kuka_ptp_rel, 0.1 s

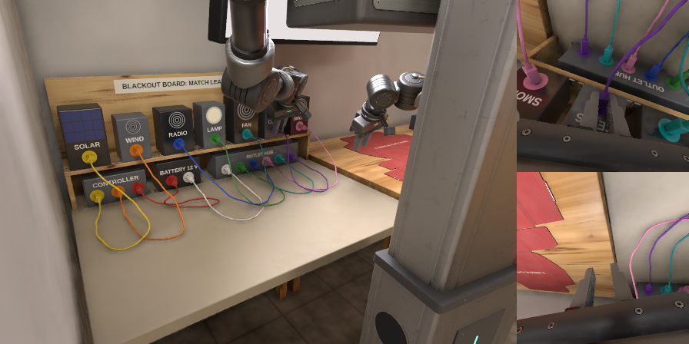R joints 0 29 -25 115 -30 -83 51, 428 -284 132, 44 -18 -88, -14 96 -26, 25. L joints 36 -11 -52 59 3 -67 62, 620 -76 155, 53 -7 -85, -14 97 -17, 14. Torso joints 917. Base. Camera -355 433 437, 84 -38 -38, -40 -92 2

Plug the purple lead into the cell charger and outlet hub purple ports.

R: PTP_REL {A1 0.08, A2 -0.20, A3 0.22, A4 -0.30, A5 -0.10, A6 0.09, A7 -0.21}
L: PTP_REL {A1 0.40, A2 -0.34, A3 0.44, A4 -1.22, A5 -0.27, A6 0.65, A7 -0.11}
L: GRIP(0.0)
